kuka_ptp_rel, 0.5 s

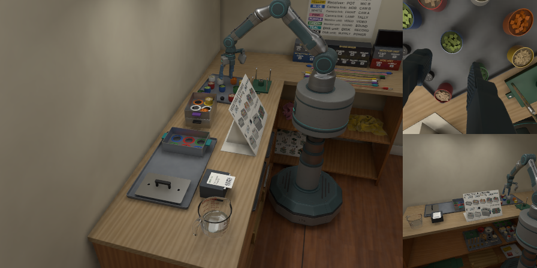R joints 8 41 93 1 46 -135, 619 -77 116, 0 1 -100, -80 -60 0, 58. Torso joints 252. Base. Camera 154 1964 1116, 26 -77 -58, -95 -30 -3

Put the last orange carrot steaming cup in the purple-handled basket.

PTP_REL {A1 10.39, A2 3.74, A3 -0.83, A4 0.05, A5 -3.30, A6 -5.30}
